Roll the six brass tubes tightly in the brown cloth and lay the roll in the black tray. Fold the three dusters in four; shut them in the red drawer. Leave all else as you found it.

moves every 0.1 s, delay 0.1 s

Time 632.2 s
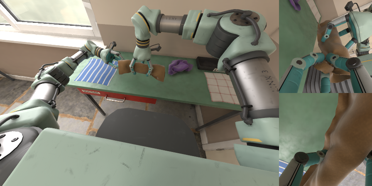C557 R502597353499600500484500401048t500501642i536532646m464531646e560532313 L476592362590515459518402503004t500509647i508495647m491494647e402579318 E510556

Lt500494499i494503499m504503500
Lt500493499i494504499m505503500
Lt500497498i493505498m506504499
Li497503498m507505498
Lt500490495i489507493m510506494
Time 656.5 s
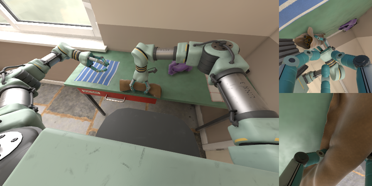C557 R500625341499600495484494402047t500499643i535532646m463528647e563550315 L445600366593534485516500599026t500521647i518490646m482490646e381571305 E510556

Ri501489500
Rt500504496m501491500
Rt500490498
Rt500490498
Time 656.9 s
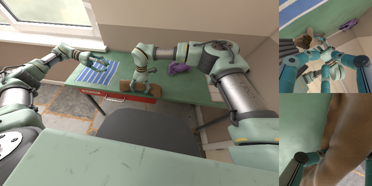C557 R500625341499600495484495401047t500498644i536530646m463528647e563550315 L445600366593534485516500599026t500521647i518490646m482490646e381571305 E510556

Rt500490498
Rt500490497
Rt500489497
Rt500483502
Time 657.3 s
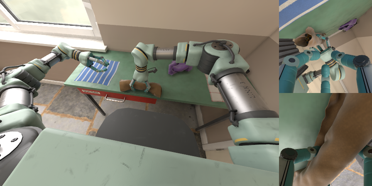C557 R500624342499600495484494402053t500482642i536522646m463521647e563550315 L445600366593534485516500599026t500521647i518490646m482490646e381571305 E510556

Rt500488505
Rt500492505
hold
Rt500498501
